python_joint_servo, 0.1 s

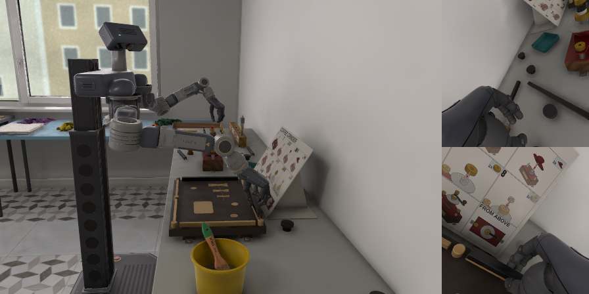R joints 76 86 -98 78 82 -44 10, 549 -458 77, 1 1 -100, 100 -7 1, 10, tips 15 34 125, 24 58 126, 7 59 125, -10 43 56, -22 42 51. L joints 71 76 -52 58 89 -94 -57, 493 501 181, 0 0 -100, -77 64 0, 21, tips 15 -29 124, 24 -65 126, 7 -65 126, -10 -40 66, -21 -39 60. Torso joints 526. Base. Camera 321 -1491 555, 10 96 -26, 100 -10 2
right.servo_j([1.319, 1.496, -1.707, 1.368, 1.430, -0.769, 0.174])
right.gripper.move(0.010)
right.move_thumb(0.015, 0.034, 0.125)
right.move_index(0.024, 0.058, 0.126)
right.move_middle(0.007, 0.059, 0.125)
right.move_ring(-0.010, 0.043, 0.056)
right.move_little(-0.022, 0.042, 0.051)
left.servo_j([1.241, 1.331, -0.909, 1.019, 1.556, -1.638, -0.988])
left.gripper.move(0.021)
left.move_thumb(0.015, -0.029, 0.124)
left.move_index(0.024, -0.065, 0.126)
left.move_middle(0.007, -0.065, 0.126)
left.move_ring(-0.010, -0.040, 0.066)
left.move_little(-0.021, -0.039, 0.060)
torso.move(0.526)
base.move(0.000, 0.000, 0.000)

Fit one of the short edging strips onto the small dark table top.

right.servo_j([1.317, 1.489, -1.710, 1.362, 1.426, -0.765, 0.170])
right.gripper.move(0.000)
right.move_thumb(0.020, 0.055, 0.117)
right.move_index(0.022, 0.046, 0.122)
right.move_middle(0.006, 0.049, 0.120)
left.move_thumb(0.015, -0.029, 0.125)
left.move_index(0.023, -0.064, 0.126)
